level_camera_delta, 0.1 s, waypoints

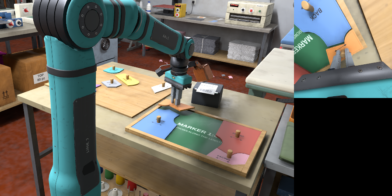R 139 470 1027, 0 100 0, -59 0 81, 14. Camera 1322, 2 41 91, 100 -5 0

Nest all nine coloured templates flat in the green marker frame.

R501508500500500500486
